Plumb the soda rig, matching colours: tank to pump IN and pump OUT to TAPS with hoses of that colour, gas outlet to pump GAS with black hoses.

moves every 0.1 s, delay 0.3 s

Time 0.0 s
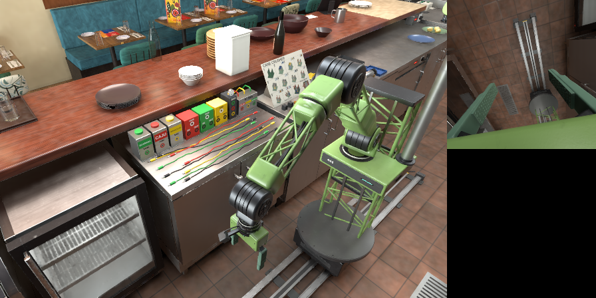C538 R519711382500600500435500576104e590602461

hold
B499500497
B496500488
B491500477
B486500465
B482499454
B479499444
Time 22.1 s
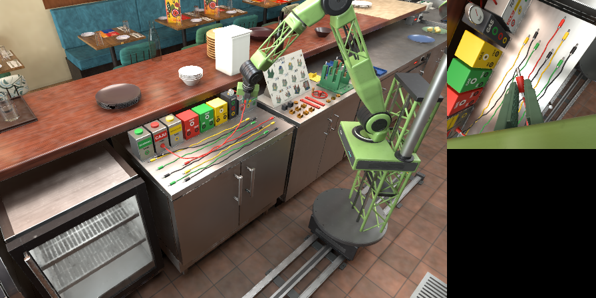C538 R528710612492591540599511495012e615571591

R467517459500487498500
R462521467500486499500
R457524476500485499500
R454528488500486498500
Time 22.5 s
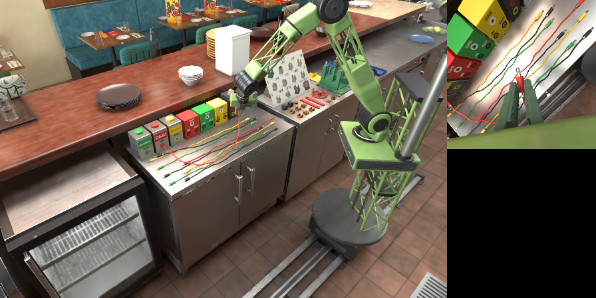C538 R517714592488592538599508513012e607576580

R453530498500486498500
R453530508500487499500
R454530514501488500500
R455530517501488500500
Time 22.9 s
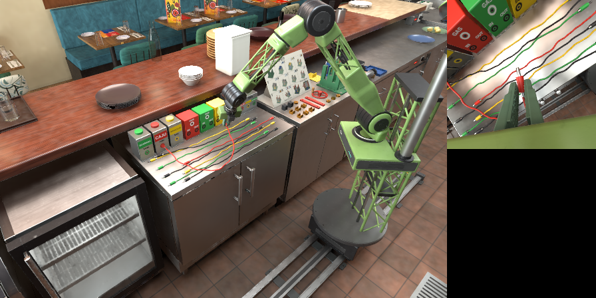C538 R500724581483592535594504533012e594587574

R455530519501488499500
R455530519501489499500
R456529519501489500500
R461526519500491500500
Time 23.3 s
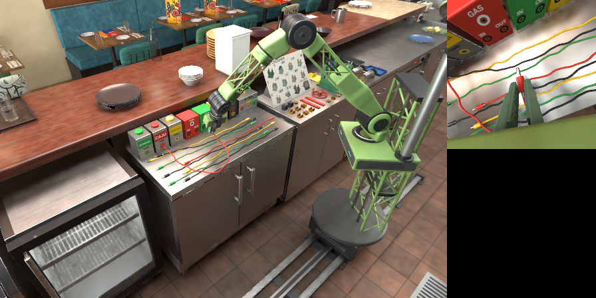C538 R480737585479592533587502550012e578601576

R468521520500494500500
R476516520
R484511517
R492505510500499500500
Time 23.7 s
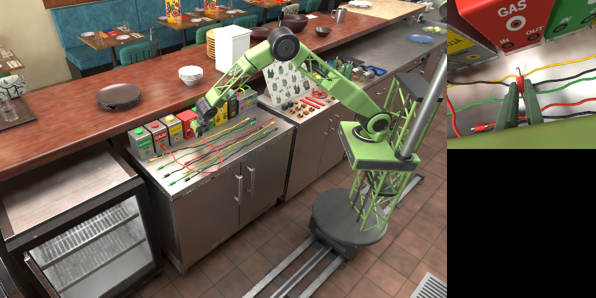C538 R462749592476592530578500563012e565616581

hold
R500500500
hold
hold
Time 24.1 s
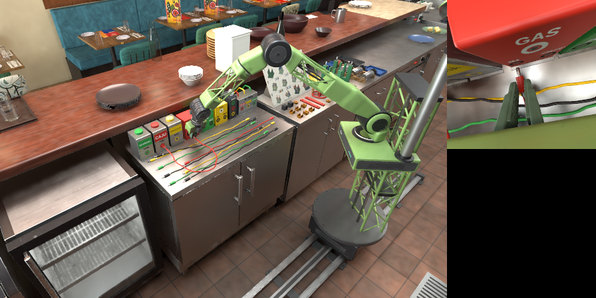C538 R454755598475592529576500565012e560623585

hold
hold
R499500502
R498500505
R495500507500500501500
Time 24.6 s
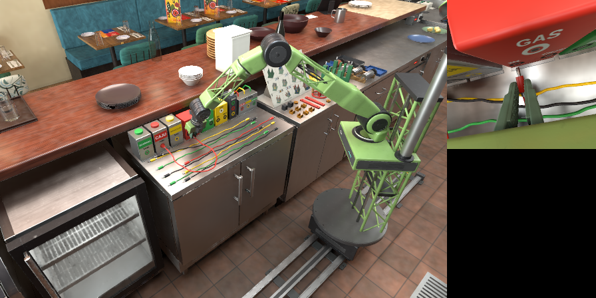C538 R454755598475592529576500565012e560623585

R494500508
R493500509
R492500511501501501500
R491501513502501501500
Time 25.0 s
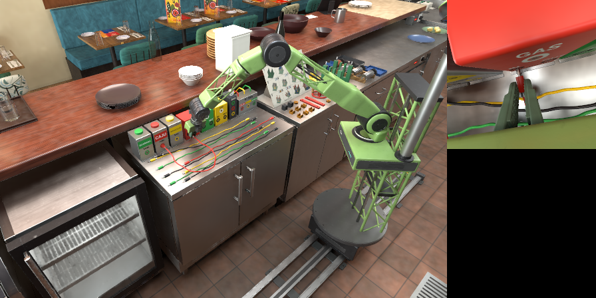C538 R453755601474592529576500565012e559624586

R492501513503500502500
R491501515503500503500
R491501515
R492501514
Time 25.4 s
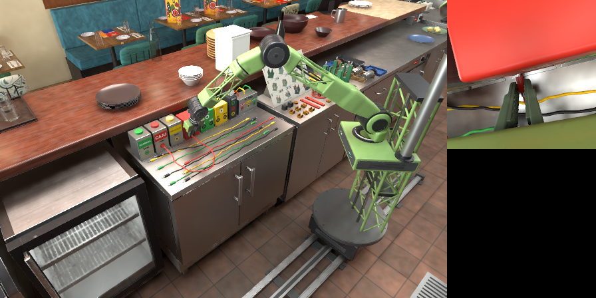C538 R452755602475592529576500565012e558625588

hold
R495501508
R498500502501500500500
R500500500
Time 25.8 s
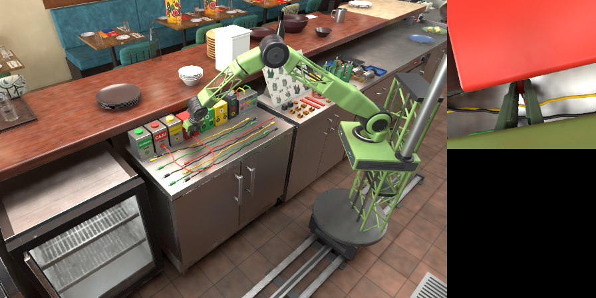C538 R450755603474592529576501565012e558625588

R501500500
hold
hold
R502500501500500499510
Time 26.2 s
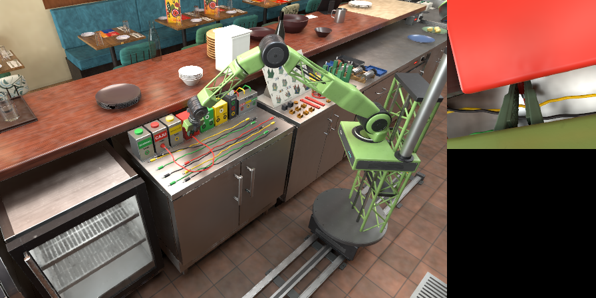C538 R450755603474592529576501565012e558625589

R502500501500500499509
hold
hold
hold
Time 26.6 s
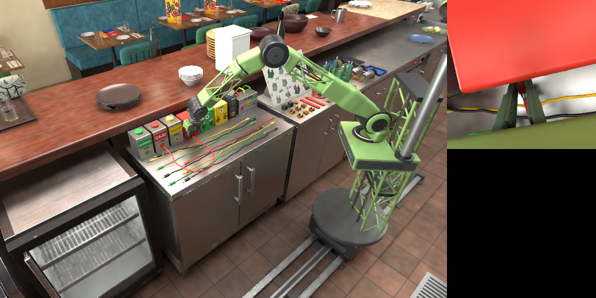C538 R451755603475592529576500565021e558625589

hold
R503494498500501500500
R508482496
R518477500500505500500
R531485511500512500500
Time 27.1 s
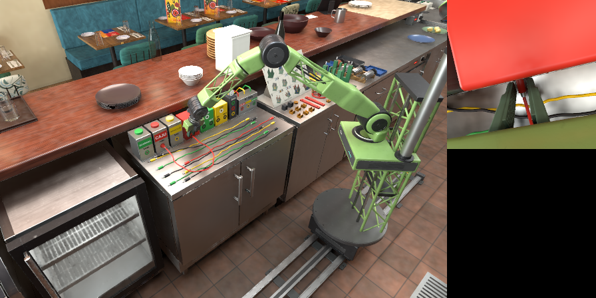C538 R451755603475592529576500565021e558625588

R539496521500518500500
R543500525500520500500
R544501526500520500500
R543502526500519499500
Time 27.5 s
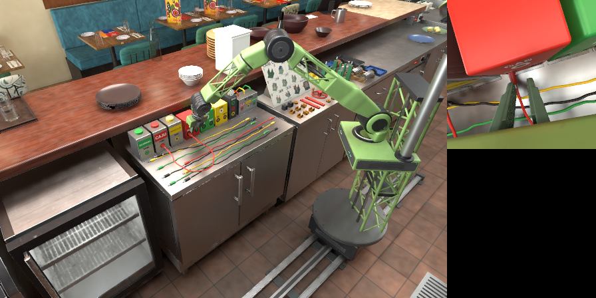C538 R459748604477592532581500558021e563618588

R543503525500519499500
R543503525500520500500
R543502526500520500500
R543502526500520499500
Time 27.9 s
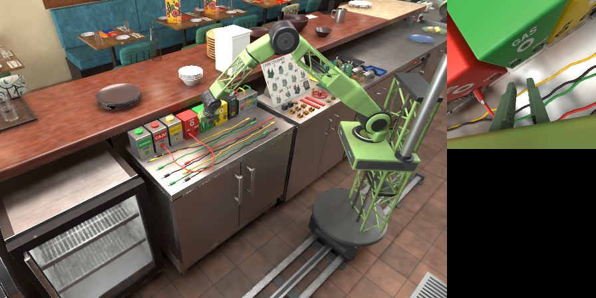C538 R477748615487592537594501533021e569610593

R543502525500520499500
R543502525500519499500
R543503524500519499500
R543503525500520499500
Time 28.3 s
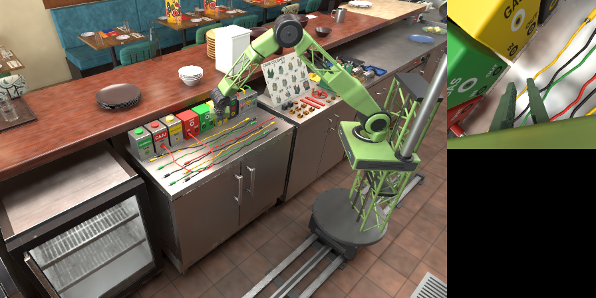C538 R495749626498592539600501504021e574605599

R543502525500520500500
R543502525500519500500
R543502524500519499500
R543502524500519499500
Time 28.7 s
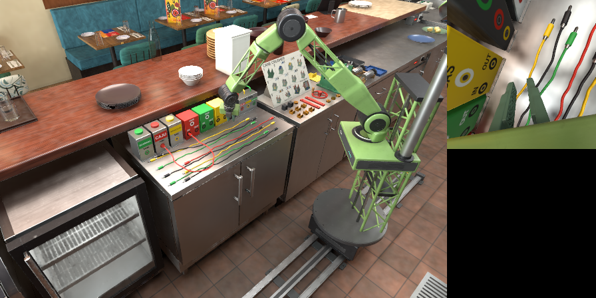C538 R514750637509592538597500476021e578601606

R542502524500519499500
R541502523500519500500
R535503520500517500500
R527502515500512499500
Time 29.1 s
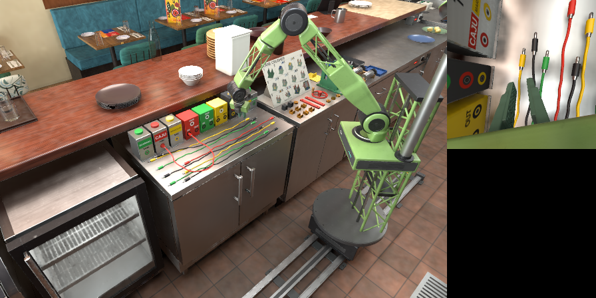C538 R532751647519592534586500449021e583597615

R516501510500507499500
R507500504
R502499501500501500500
hold
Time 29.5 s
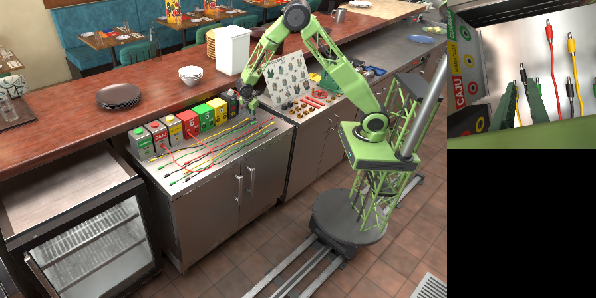C538 R547752656527592528572500430021e587595624

R500500500
hold
hold
hold
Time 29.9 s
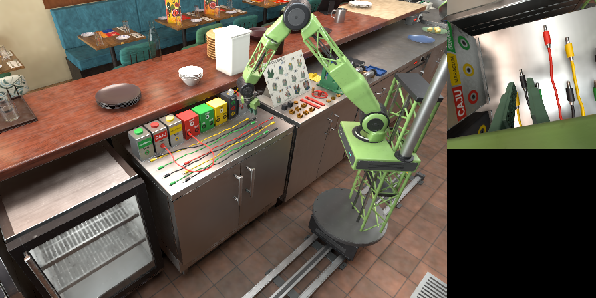C538 R549752657528592527570500428021e588594625

R499511500
R499521499
R499525499
R500521500500501500500
R500514500
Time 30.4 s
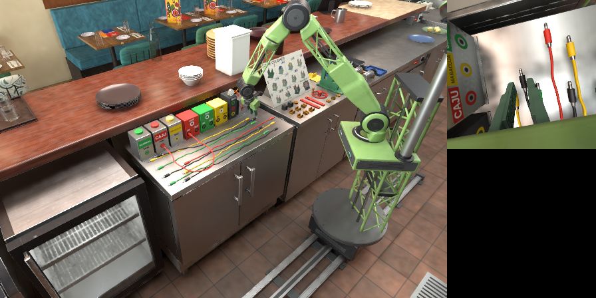C538 R549755657528592527570500428021e587595625

R499509500500500500500
R500503499
R500501500
hold
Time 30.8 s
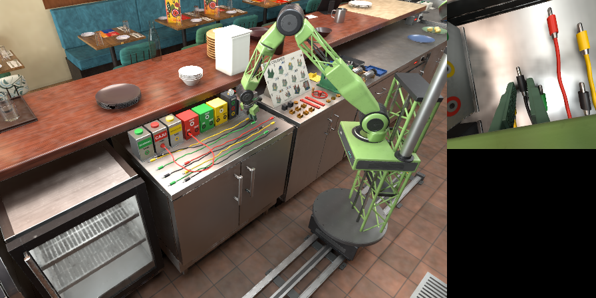C538 R548763657528592527569500428021e581601626

hold
R500501500500500500479
hold
hold
hold
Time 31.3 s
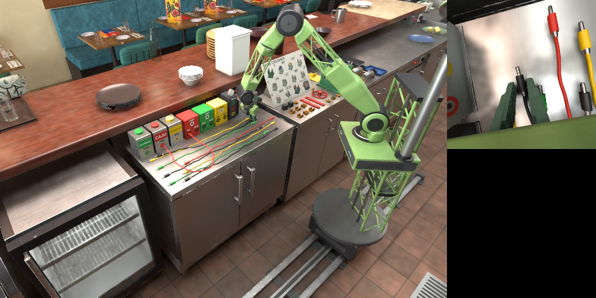C538 R548764657528592527569500428021e581602626

hold
hold
R500486501
R502471502500499500500
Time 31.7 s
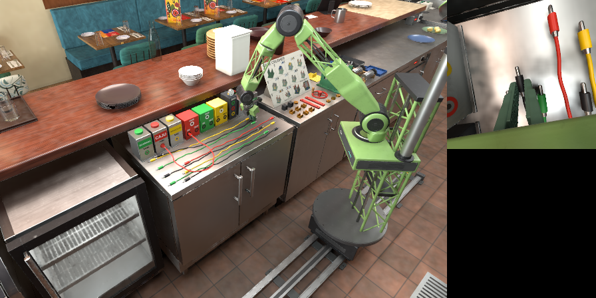C538 R548764657528592527569500428012e580602626

R507459506499496500500
R512455511499492498500
R516451515499489498500
R519449516499488498500
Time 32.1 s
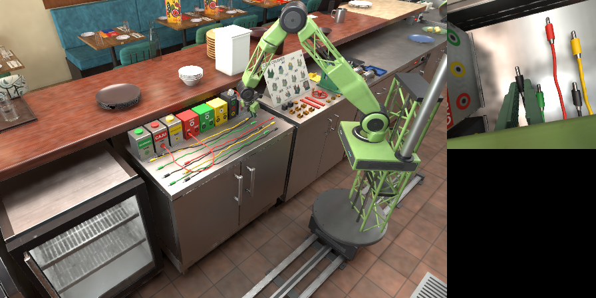C538 R549756657528592527570500429011e584598626

R520450518499487498500
R519450518499487497500
R519450518499487497500
R519450518499487497500
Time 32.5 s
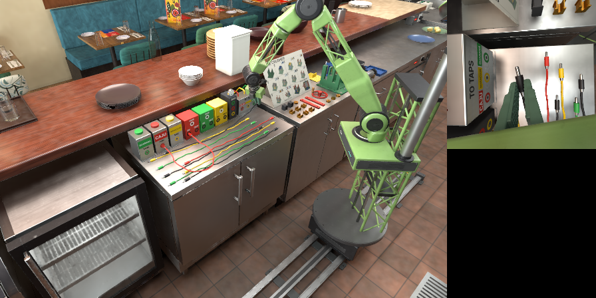C538 R556735664525592530581497441011e601584625

R519450517499487497500
R519450517499487497500
R518450518499487497500
R518451517499486497500
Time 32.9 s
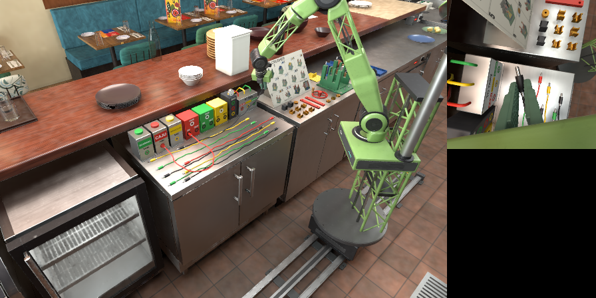C538 R564713671522592533591493458011e620571624

R513459513499484497500
R505471508500482496500
R493492500500481496500
R484512492500481496500
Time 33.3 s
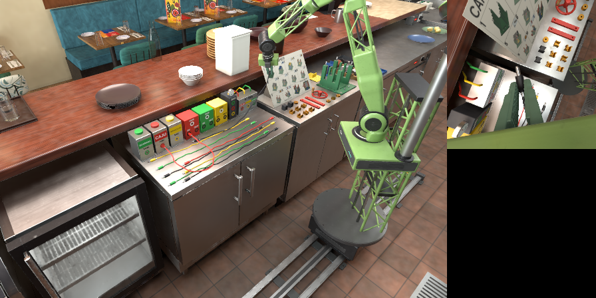C538 R572692678519592535597489478011e639561621

R476529486500482497500
R471539482500484497500
R470544480500486497500
R470544479501487498500
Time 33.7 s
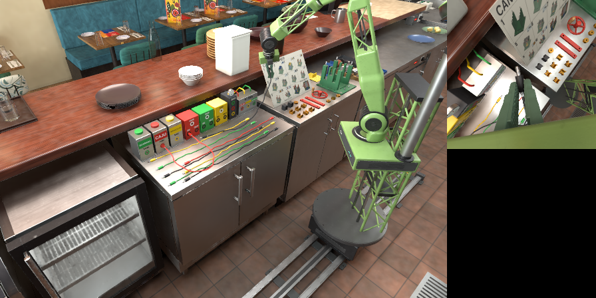C538 R568691678514591540598483505011e643560619

R471544480501487498500
R470544479500487498500
R470544480500487498500
R471543480501487498500
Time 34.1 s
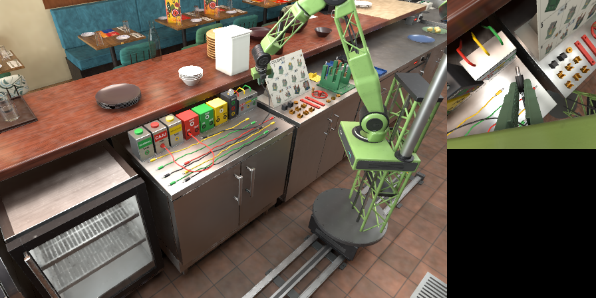C538 R555710669509590543594478525011e627567619

R471544480501487498500
R470544480501487498500
R470544480501487498500
R470543481501487499500
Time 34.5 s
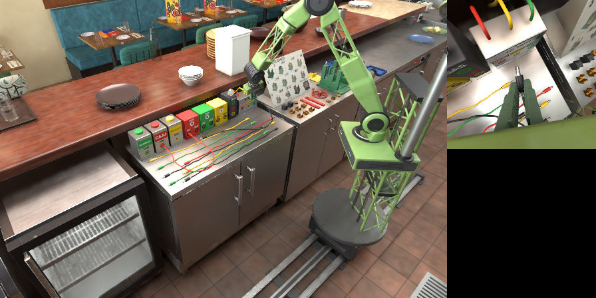C538 R543728660504589546587475542011e608577617

R471539488501489499500
R473533496501492499500
R479524505500495500500
R484515511
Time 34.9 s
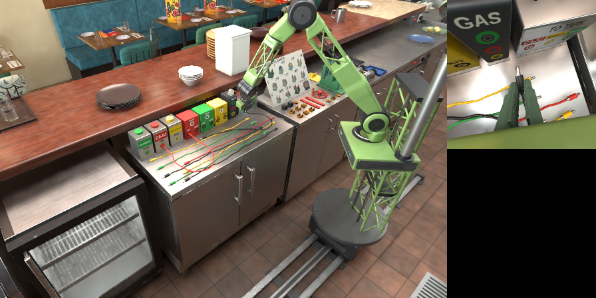C538 R530747652498588547577471558011e591590613

R492506509
hold
hold
hold
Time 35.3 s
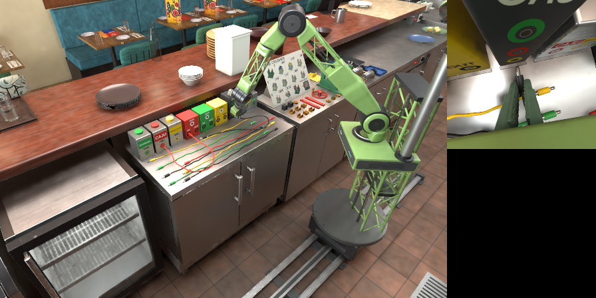C538 R522756655495588547573471562011e581599615

hold
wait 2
R498500503
R497499505
R495500507
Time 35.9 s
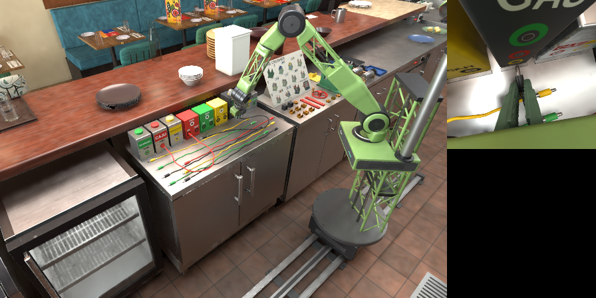C538 R522756655495588547573471562011e580600615

R494500507
R493500509501500500500
R493500510
R493500511501500501500
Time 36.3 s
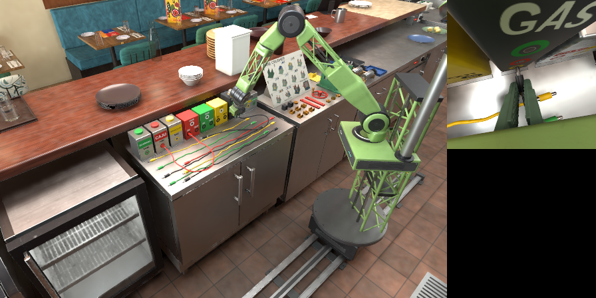C538 R520756657495588547573471562011e580600616

R494500510502499502500
R493500511
R494500510
R494500511
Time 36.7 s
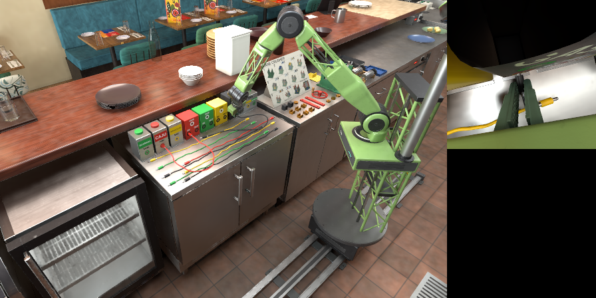C538 R518756659495588547573471562011e579601618

R494500510503500502500
R496500507502500501500
R498500503
R499500501500500500500
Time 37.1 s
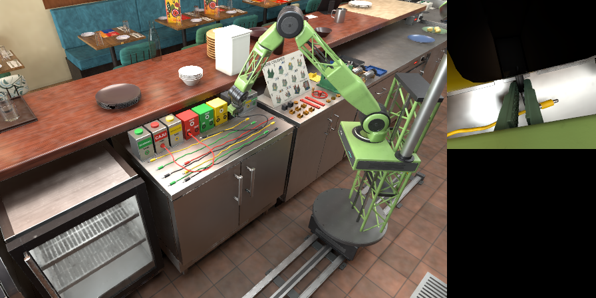C538 R518756660495588547572471563011e579602619

R500500500
R501500501
hold
hold
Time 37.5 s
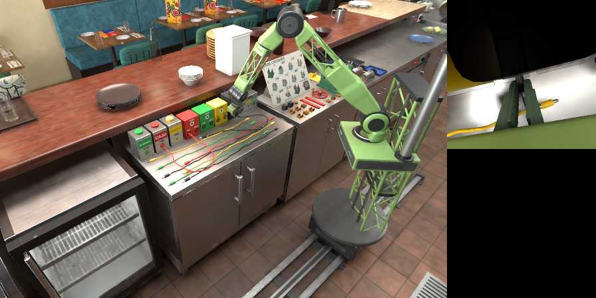C538 R518756660495588547572471562012e579601618

R501500501500501500510
R501499500500501500509
hold
R500500500
hold
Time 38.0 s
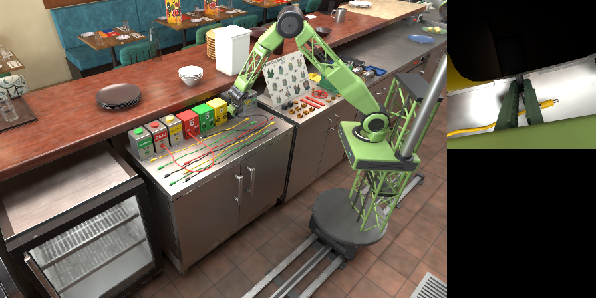C538 R518756660495588547573471562014e579601618

R500500500
R500493495500499500500
R500482489
R497473480500495500500
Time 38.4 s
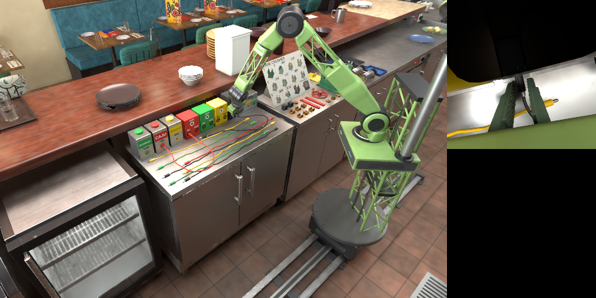C538 R518756660495588547573471562021e579601618

R491471470499489501500
R485474465498484502500
R481480465498482502500
R478488468498481501500
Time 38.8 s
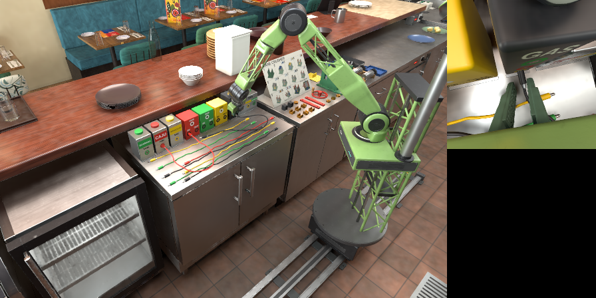C538 R517750655494588547571471564021e583597615

R476494470498480501500
R474496472497480502500
R474498472497480502500
R473500473497480501500
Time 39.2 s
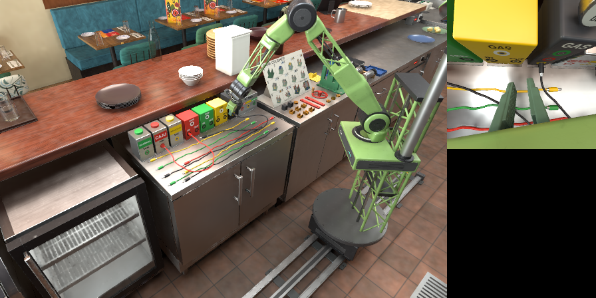C538 R510741640480589541553474581021e589591607

R473502474497481501500
R473503476497482501500
R475504478497482500500
R476506480498483500500
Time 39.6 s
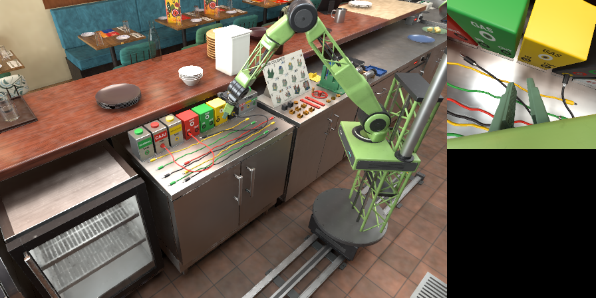C538 R499740628468590530527478594021e588591603

R479507484498486501500
R482506486498488501500
R483506489498489500500
R483508489498489500500
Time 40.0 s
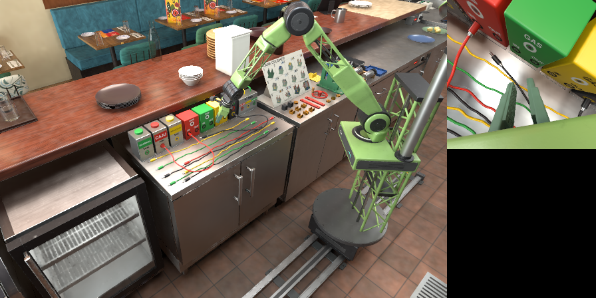C538 R488742619462591518502481598021e584594602

R482510490498489500500
R483510490499490500500
R482511490499490500500
R483512491499490500500
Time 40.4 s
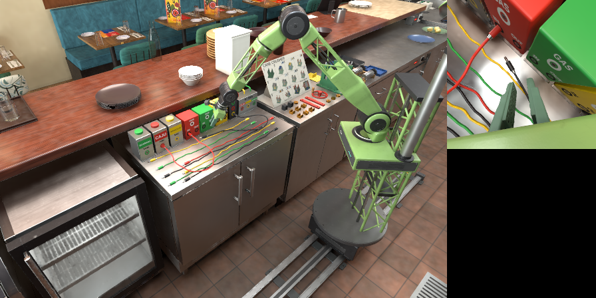C538 R480745613459591509486484598021e580599603

R484512494498490500500
R489509496
R495503498500497500500
R500499498500499500500
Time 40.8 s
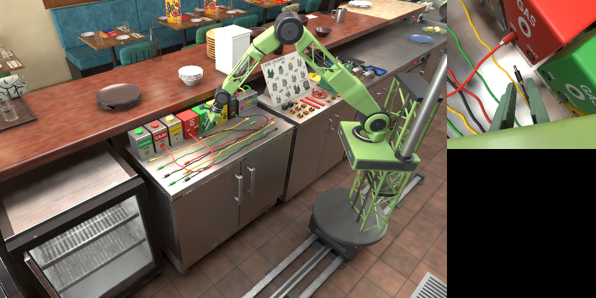C538 R473749609459591501471486595021e574604603

hold
hold
hold
hold
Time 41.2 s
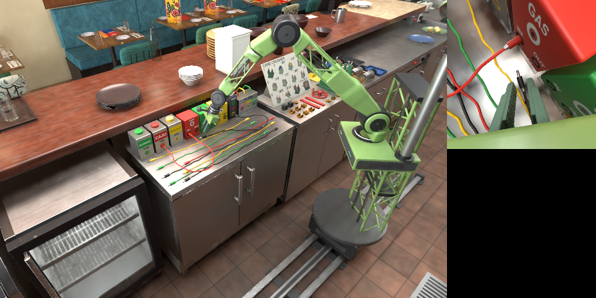C538 R470752608459591498466487593021e572607604

R496501499503501501500
R491501497505501501500
R489503495506501502500
R490507497505502502500
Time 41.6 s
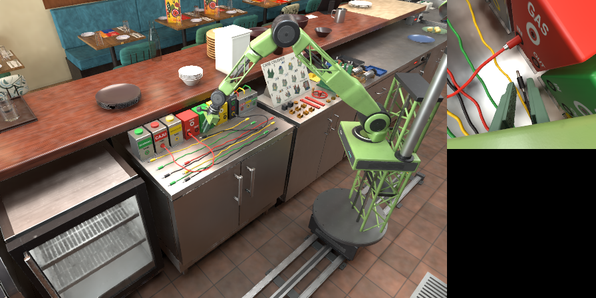C538 R470752608459591498466487593021e572607604

R491512496505502502500
R491515496504501501500
R494516497503501501500
R498517500
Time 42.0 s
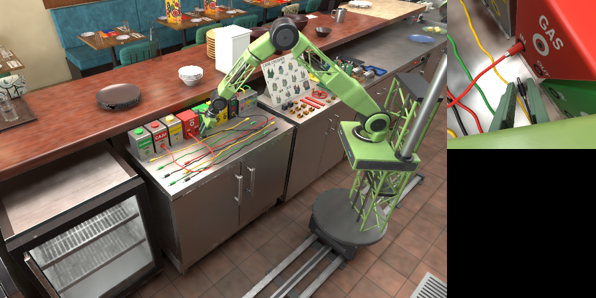C538 R465754607457590506469479592021e570610600

R500514501
R501509501
R504504502498499499500
R507503502497498499500
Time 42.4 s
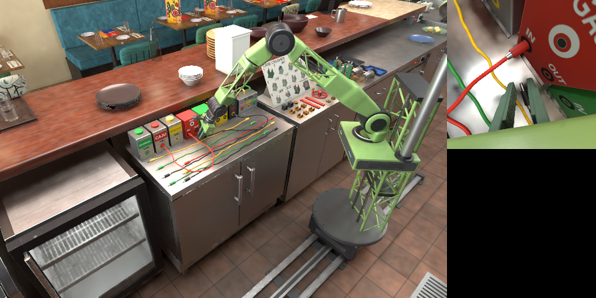C538 R463761606456589510470475592021e565615598

R508503504496498499500
R508502503496498498500
R507502504496498498500
R508501503497498499500
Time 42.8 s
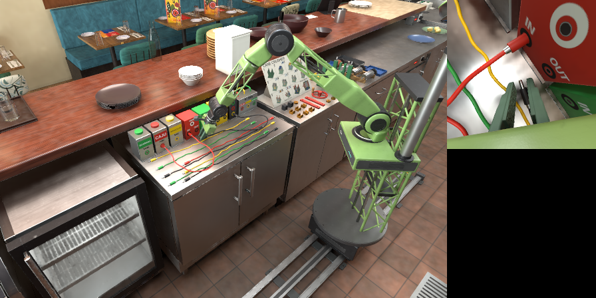C538 R465762606456590506468478592021e565615599

R508501504497499499500
R507501504496499498500
R505501503
R502501501499499500500
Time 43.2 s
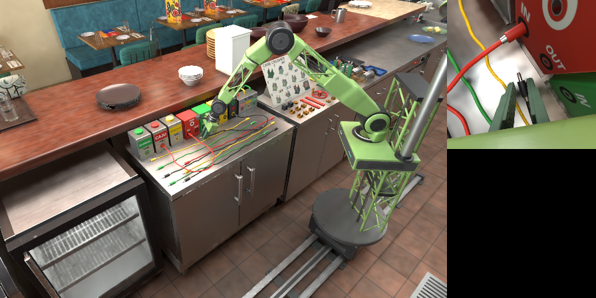C538 R469763607458591501465483592021e566614602

hold
hold
R500501499500500500479
hold
